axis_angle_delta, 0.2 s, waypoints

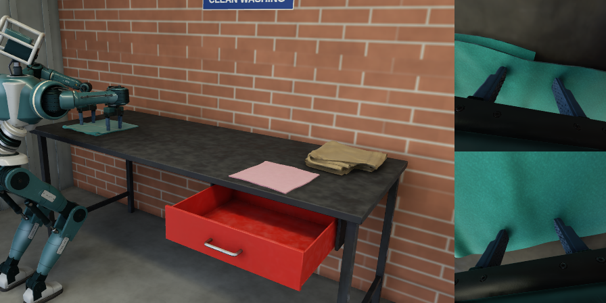R 495 -117 820, -4 0 -100, 100 -1 -4, 75. L 493 116 820, -3 -1 -100, 100 -2 -3, 75. Base. Camera -1059 -1895 1377, 81 52 -29, 55 -84 3

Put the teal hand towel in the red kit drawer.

right position: 0.0 0.0 -0.3; rotation: -0.92 0.38 -0.07 0.1
left position: 0.0 0.0 -0.2; rotation: 0.70 0.71 0.07 0.5
base: 0.0 0.0 0.0
